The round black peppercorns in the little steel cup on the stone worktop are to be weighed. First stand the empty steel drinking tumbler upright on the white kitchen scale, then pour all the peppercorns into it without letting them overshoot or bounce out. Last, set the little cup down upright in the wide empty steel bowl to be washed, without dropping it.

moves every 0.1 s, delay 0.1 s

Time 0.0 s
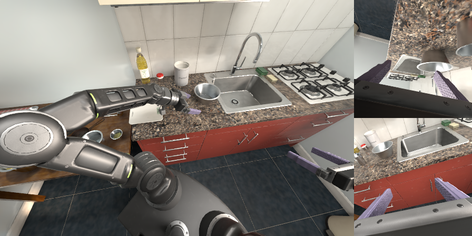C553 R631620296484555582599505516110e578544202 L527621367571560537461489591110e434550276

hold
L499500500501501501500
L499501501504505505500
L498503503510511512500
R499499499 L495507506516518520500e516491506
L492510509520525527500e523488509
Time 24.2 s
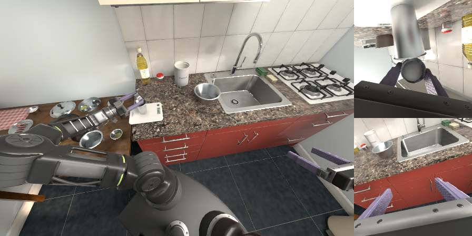C553 R631620297484555582599505516110e578544202 L447622384573503568438462569057e414568273

hold
L502497499502503504500e503496504
L505495499505505508500
L507493500507507510500
L507491500508508512500
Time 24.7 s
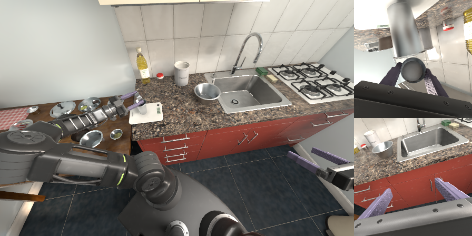C553 R631620296484555582599505516110e578544202 L449620383577506563447451570057e415566275

L507491500508509513500
L508491500508510514500
L511492501509510514500
L515495502509509513500
L521498504509509513500
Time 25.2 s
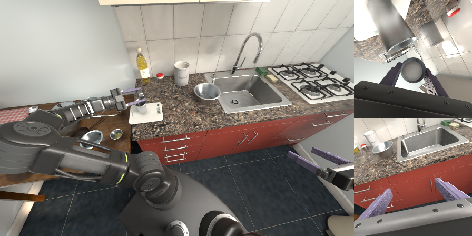C553 R631620296484555582599505516110e578544202 L454617384584517552472431567057e418563278

L527500506508509514500
L530501507508509514500e512489513
L530503507508509514500e512489513
L529503507509509514500e511491512
L530502507509509513500
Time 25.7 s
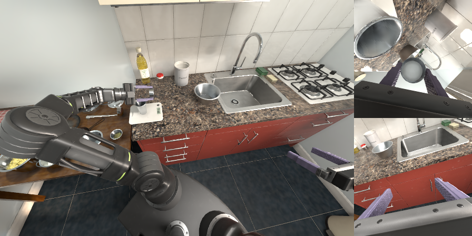C553 R631620296484555582599505516110e578544202 L470618388586533539507417555057e424558286

L530502507508509513500
L529502508508509514500
L528503508509509514500
L529502508509509514500
L529502508509508514500
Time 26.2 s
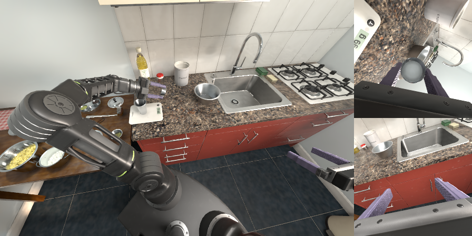C553 R631620296484555582599505516110e578544202 L487619392581550531538415537057e432553293

L529502508509508514500
L528503508508509513500
L528502508508509513500
L528502508509509514500
L528502508509509514500
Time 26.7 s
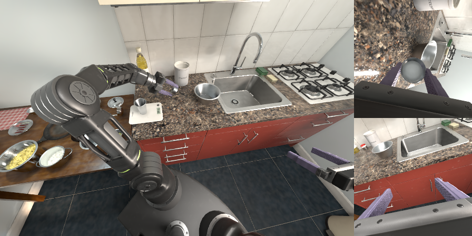C553 R631620296484555582599505515110e578544202 L503621397571565527564424514057e445547299

L528502509509509514500
L527502509509509514500
L527502509509509513500
L527501509509509513500
L527501509509509514500
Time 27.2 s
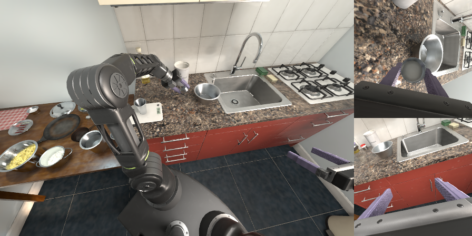C553 R631621296484555582599505515110e578544202 L517623401558576528581441492057e460544303

L528501509509509514500
L527501509509509513500
L527502509509509513500
L530504510509509514500
L532507511509508514500e545508504
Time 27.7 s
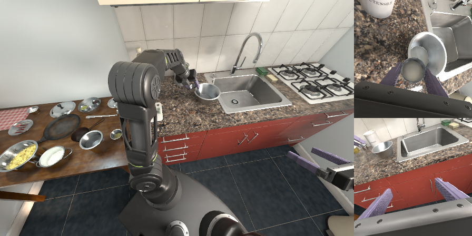C553 R631621296484555582599505515110e578544202 L534624407540585533590471467057e484544307

L533511512508508512500e544511505
L533513512507508511500
L530513510507506509500
L526512508506505508500
L520509507505505506500
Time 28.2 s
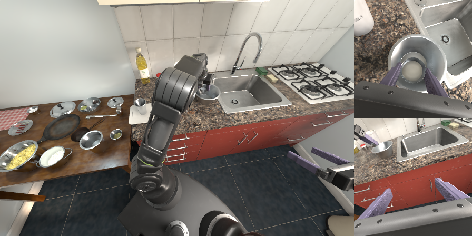C553 R631621296484555582599505515110e577544202 L552632413527588540588495452057e505552309

L516507505504504505500
L509503503
hold
hold
hold
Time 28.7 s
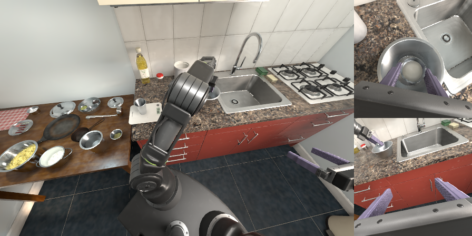C553 R631621296484555582599506516110e577544202 L556634415524587542586500449057e509554310

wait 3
L498498500
hold
L498499499
hold
hold
L500508502
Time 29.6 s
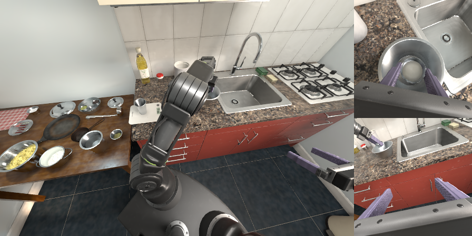C553 R631621296484555582599506516110e577544202 L556634415525587542586500449057e509554310

L501518503
L502525505
L502528505
L502528505500501500500
L502525504
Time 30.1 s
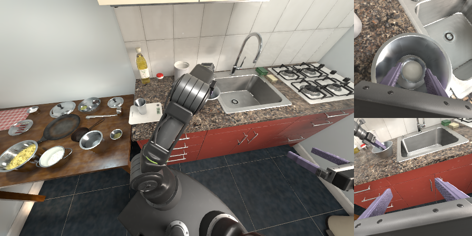C553 R631621296484555582599506516110e577544202 L557646417524588542586500449057e512559315

L501520503
L500517501
L499512500
L499508500
L499504500
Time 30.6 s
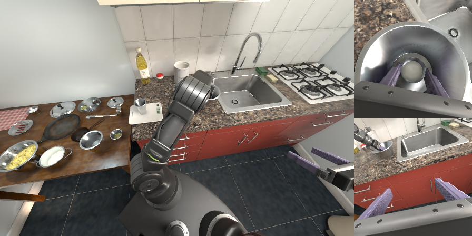C553 R631621296484555582599506516110e577544202 L558656419525588541586500448057e513562318

hold
hold
L499500499500500500512
hold
hold
hold
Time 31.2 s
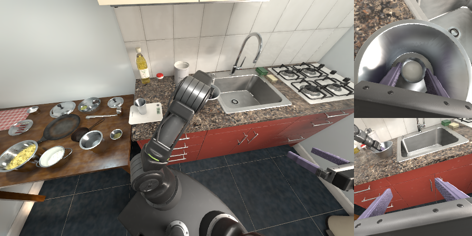C553 R631621296484555582599506516110e577544202 L558657419525587542586500448063e513562318

hold
hold
L498494498
L497486496
L495476493e497490489
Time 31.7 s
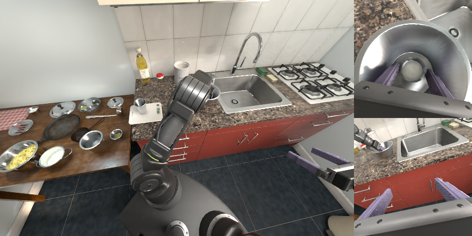C553 R631621296484555582599506516110e577544202 L558654418525588542586500448069e512561317

L494468490e494486485
L492464486e490483482
L489461484e488482480
L489462483500500500531
L489465483
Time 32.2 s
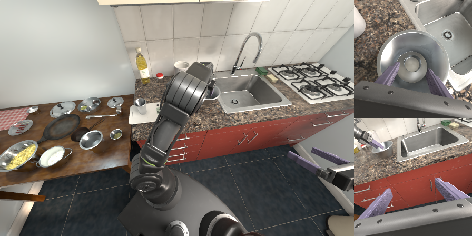C553 R631621296484555582599506516110e577544202 L553635411525587542586500448069e506551307

L490469484
L491473486
L492477488
L494480490
L496486493
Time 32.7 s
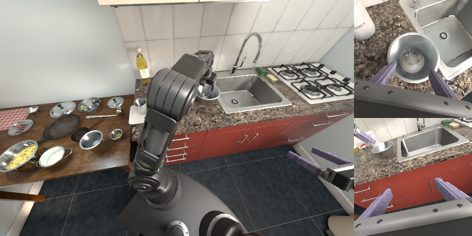C553 R631621296484555582599506516110e578544202 L549621404525587542586500448088e500546300

L497494497
hold
hold
hold
hold
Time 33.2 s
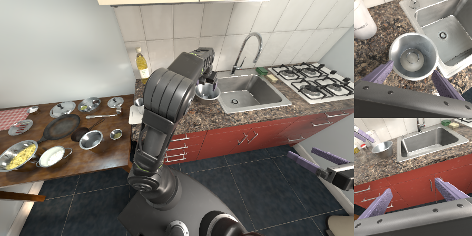C553 R631621296484555582599506516110e578544202 L549619403525587542586500448100e498545298

hold
hold
hold
hold
hold
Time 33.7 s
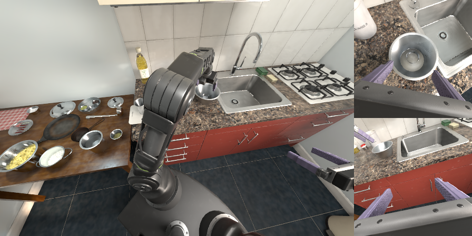C553 R631621296484555582599506516110e578544202 L549619403525587542586500448100e498545298

done
